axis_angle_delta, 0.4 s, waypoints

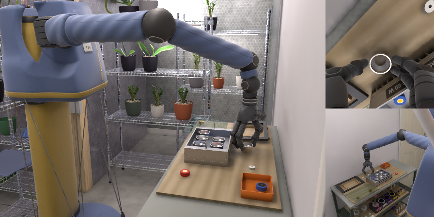R 952 -194 50, 0 0 -100, -75 -67 0, 57, tips 0 -40 176, 15 39 178, -15 39 178. Base. Camera 870 -1510 551, -21 94 -26, 98 22 -1

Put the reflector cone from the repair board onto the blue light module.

position: 0.0 0.0 0.0; rotation: 0.00 -0.15 0.99 0.5; gripper: 4.5; thumb: 0.0 0.4 0.0; index: 0.0 -0.4 0.0; middle: 0.0 -0.4 0.0
base: 0.0 0.0 0.0
